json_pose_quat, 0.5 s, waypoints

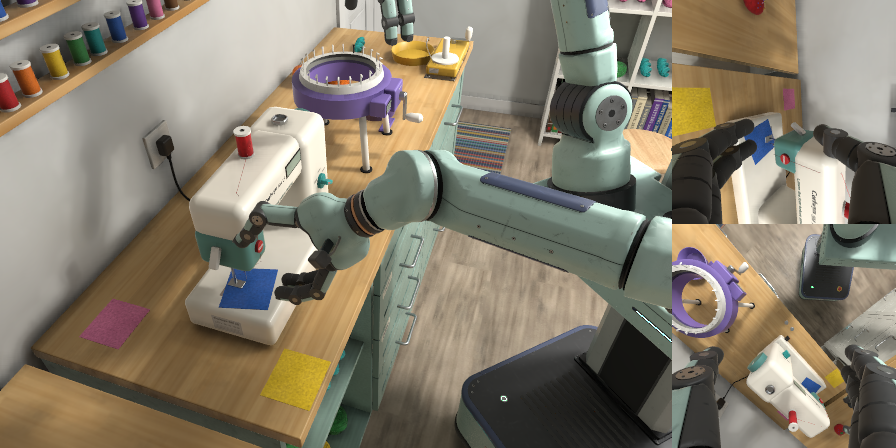R 458 -399 462, 0 0 -100, 0 100 0, 152, tips 0 -92 177, 15 90 178, -15 90 178. L 780 -122 238, 62 -48 -62, 44 -44 78, 76, tips 0 50 177, 15 -48 178, -15 -48 178. Camera 909 454 807, -29 -70 -65, -91 42 -4
{"right": {"position": [0.458, -0.399, 0.462], "rotation": [0.000, 0.000, -1.000, -0.001], "gripper": 0.152, "thumb": [0.000, -0.092, 0.177], "index": [0.015, 0.090, 0.178], "middle": [-0.015, 0.090, 0.178]}, "left": {"position": [0.780, -0.122, 0.238], "rotation": [0.385, 0.824, 0.361, 0.207], "gripper": 0.076, "thumb": [0.000, 0.050, 0.177], "index": [0.015, -0.048, 0.178], "middle": [-0.015, -0.048, 0.178]}}

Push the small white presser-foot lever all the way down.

{"left": {"position": [0.768, -0.111, 0.250], "rotation": [0.384, 0.825, 0.361, 0.204], "gripper": 0.077, "thumb": [0.000, 0.051, 0.177], "index": [0.015, -0.049, 0.178], "middle": [-0.015, -0.049, 0.178]}}
